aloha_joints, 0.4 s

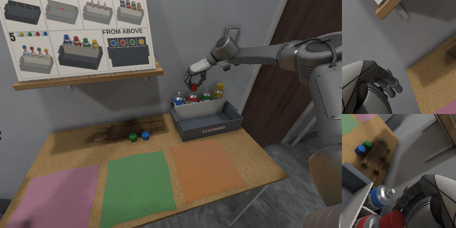R joints 96 65 -112 60 -21 53 84, 769 -322 205, 29 -6 -95, 20 98 0, 28, tips 15 29 134, 25 75 135, 7 72 135, -12 68 132. L joints 106 105 -92 124 -101 71 -131, 488 397 249, -3 14 -99, -99 -15 1, 69, tips 12 -8 134, 25 -93 135, 6 -93 135, -11 -94 131. Torso joints 605. Base. Head -15 38. Camera 138 -22 547, 76 -20 -62, -26 -97 0
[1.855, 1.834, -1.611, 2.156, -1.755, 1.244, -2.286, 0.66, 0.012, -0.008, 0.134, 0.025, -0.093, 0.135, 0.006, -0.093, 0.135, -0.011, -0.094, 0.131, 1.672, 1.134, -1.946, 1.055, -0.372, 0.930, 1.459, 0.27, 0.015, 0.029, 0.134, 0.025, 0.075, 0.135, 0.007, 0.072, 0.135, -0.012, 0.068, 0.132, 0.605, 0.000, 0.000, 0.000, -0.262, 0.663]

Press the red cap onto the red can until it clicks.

[1.855, 1.834, -1.611, 2.156, -1.755, 1.244, -2.286, 0.67, 0.012, -0.008, 0.134, 0.025, -0.093, 0.135, 0.006, -0.093, 0.135, -0.011, -0.094, 0.131, 1.639, 1.112, -1.928, 0.996, -0.324, 0.976, 1.437, 0.13, 0.015, 0.053, 0.126, 0.023, 0.057, 0.130, 0.007, 0.064, 0.133, -0.012, 0.068, 0.132, 0.605, 0.000, 0.000, 0.000, -0.262, 0.663]
